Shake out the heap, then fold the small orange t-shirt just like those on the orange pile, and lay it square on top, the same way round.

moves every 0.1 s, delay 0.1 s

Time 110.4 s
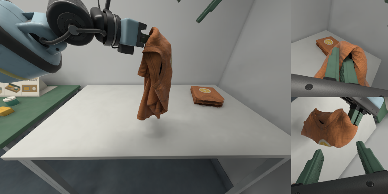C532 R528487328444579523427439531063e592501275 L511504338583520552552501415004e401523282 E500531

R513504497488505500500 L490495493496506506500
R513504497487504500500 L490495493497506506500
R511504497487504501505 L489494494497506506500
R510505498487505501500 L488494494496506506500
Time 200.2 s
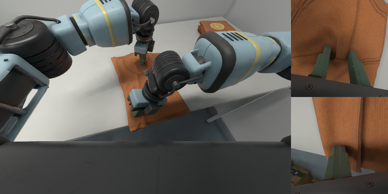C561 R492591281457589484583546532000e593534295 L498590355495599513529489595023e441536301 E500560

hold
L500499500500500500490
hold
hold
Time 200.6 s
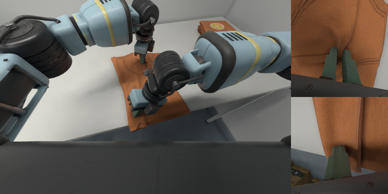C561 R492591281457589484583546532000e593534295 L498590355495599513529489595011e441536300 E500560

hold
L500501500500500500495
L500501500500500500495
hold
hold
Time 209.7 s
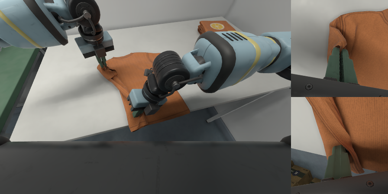C561 R492591281457589484583546532000e593534296 L455580337484598509581507558003e398529289 E500560

L516505506501486505500
L516505506503486504500
L517505507504486503500
L516504507504486503500
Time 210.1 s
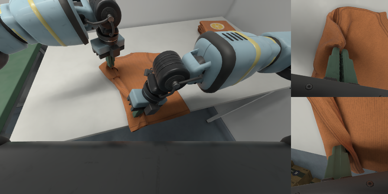C561 R492591281457589484583546532000e592534295 L462582339476597508566511574003e409529295 E500560

L516504506504485503500
L516504506504486503500
L515504506504486503500e523496505
L514504505503486503500e524491504
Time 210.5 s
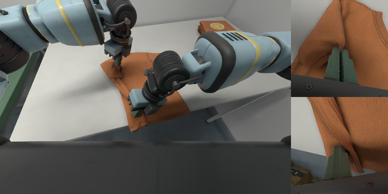C561 R492591281457589484583546532000e592534295 L469584342470595507548509587003e419530298 E500560

L513503505503489502500e521493503
L512503505502493502500
L512504504501495501500
L511504504501495501500
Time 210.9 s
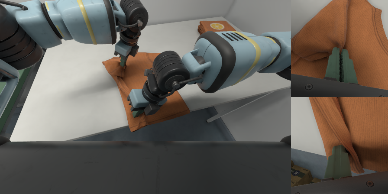C561 R492591281457589484583546532000e592534296 L474586344465594505534507594003e429528299 E500560

L510503504502494501500
L510503504502494501500
L509503504502495501500
L507502503502495502500
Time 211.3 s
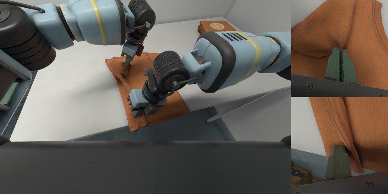C561 R492591281457589484583546532000e592534295 L479587346464593504525505597003e436529300 E500560

L504501502
L502501501500499500500
hold
hold
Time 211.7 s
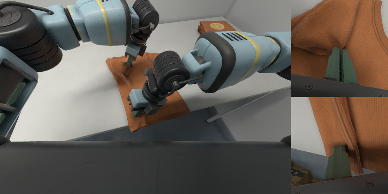C561 R492591281457589484583546532000e592534295 L480588347462593504522505598003e439530300 E500560

hold
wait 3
L503494501501499500500
L505488502
L506487503501498501500
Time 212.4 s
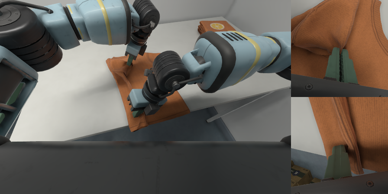C561 R492591281457589484583546532000e593534295 L481586347463593504521504598003e440529300 E500560

L506489503502498501500
L506492503
L505494503502498500500
L505496502502498500500
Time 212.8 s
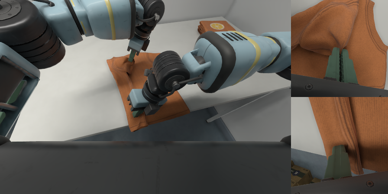C561 R492591281457589484583546532000e592534296 L483582349462592505519502598003e443527300 E500560

L506497502502499500500
L505499503
L505501503
L505504502500500499500
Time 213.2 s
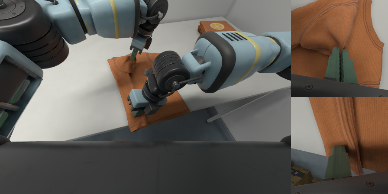C561 R492591281457589484583546532000e592534296 L486581350462592507517500599003e446527300 E500560

L505505501
L504507502501500499500
L504509502501500499500
L504512502
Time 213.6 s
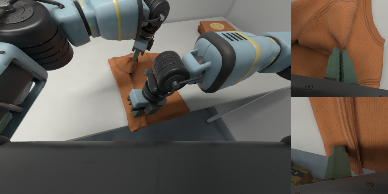C561 R492591281457589484583546532000e592534296 L488583350463593508517499599003e448528300 E500560

L504512501500500499500
L503508501
hold
hold
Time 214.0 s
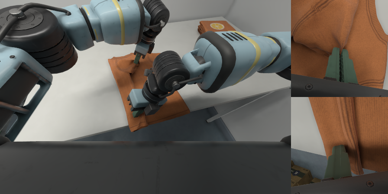C561 R492591281457589484583546532000e593534295 L489587351464593508517499599003e449530300 E500560

hold
R500501500499501500500 L500500500500500500506
R500500500 L501499501500501500515
R501499500 L501499502
R501497501 L501498502500500499510
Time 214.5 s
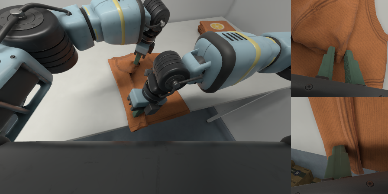C561 R492591281456588483583547531000e593534295 L489587351464593508518499598018e449530300 E500560

R501496501 L500498502
R501494501500501500510 L500497502
R501491501500501499507 L500495502501502499500
R503488502501500498500 L500492502502503497500
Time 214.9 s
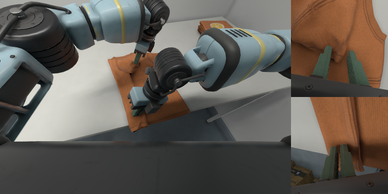C561 R493589282456588484583547530007e593533295 L490586352465593508518498598028e450530299 E500560

R504484503501500497504 L499488502503503496500
R505481504501500497506 L500486502503503497500
R506481504501500497500 L500485502502503497500
R507482504501499497503 L500486502501504497503
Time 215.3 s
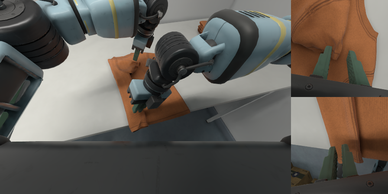C561 R495581283460590485585543531010e593528295 L490580353470594514523493597028e445527300 E500560

R508484506502497498500 L499487501500507497500
R509487508503494498500 L499490498499510498500
R511488510503493497500 L498490496498511499500
R513489513503492497505 L497490494498512499500
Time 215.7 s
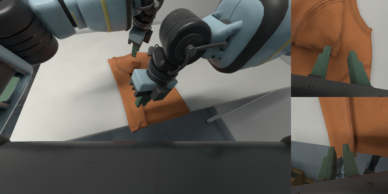C561 R498575286464592486584539537013e595524294 L489575353475595516533493594031e441524299 E500560

R515489516504492498500 L495490493498512499500
R516489517504493498503 L494491491498512499500
R518489520503493497500e507492495 L493491489498512499500
R519490522503493497503 L493491487498511499503
